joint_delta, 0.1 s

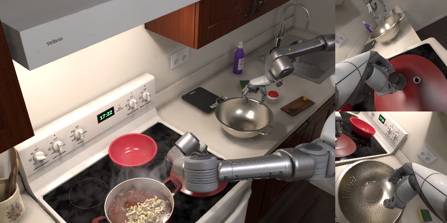R joints 87 76 -82 117 -105 51 -136, 562 -182 179, 0 1 -100, 91 42 0, 55, tips 13 15 134, 25 86 136, 7 87 135, -11 43 72. L joints 78 79 -104 104 -48 30 118, 540 252 69, 0 0 -100, -34 94 0, 32, tips 14 -24 134, 26 -73 135, 6 -72 135, -11 -44 69. Torso joints 791. Base. Camera -188 1194 1248, 56 -57 -60, -72 -69 -1

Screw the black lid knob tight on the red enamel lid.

R500500500499500500499500t500500500i500500500r500500500 L477487531473528558413485t501485497i499507499m500505499r500500497 B500500500
